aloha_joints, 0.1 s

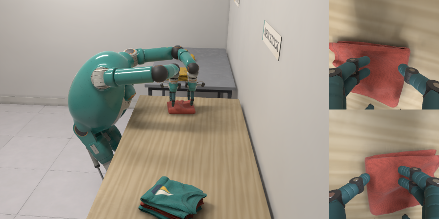R joints 121 31 -87 99 -79 68 166, 403 104 77, -5 17 -98, -26 95 18, 48, tips 0 -33 145, 12 32 147, -12 32 147. L joints 110 52 -80 94 -87 95 -8, 515 145 80, -5 18 -98, 28 -94 -18, 48, tips 0 33 146, 12 -32 147, -12 -32 147. Torso joints 406. Base. Camera 862 -2032 945, -22 90 -39, 97 24 1
[1.919, 0.915, -1.395, 1.642, -1.514, 1.654, -0.142, 0.38, 0.000, 0.033, 0.146, 0.012, -0.032, 0.147, -0.012, -0.032, 0.147, 2.120, 0.536, -1.515, 1.722, -1.374, 1.190, 2.903, 0.38, 0.000, -0.033, 0.145, 0.012, 0.032, 0.147, -0.012, 0.032, 0.147, 0.406, 0.000, 0.000, 0.000]

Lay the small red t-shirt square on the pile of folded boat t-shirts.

[1.917, 0.914, -1.395, 1.642, -1.516, 1.651, -0.142, 0.39, 0.000, 0.033, 0.146, 0.012, -0.032, 0.147, -0.012, -0.032, 0.147, 2.118, 0.534, -1.517, 1.719, -1.375, 1.189, 2.901, 0.38, 0.000, -0.033, 0.145, 0.012, 0.032, 0.147, -0.012, 0.032, 0.147, 0.406, 0.000, 0.000, 0.000]
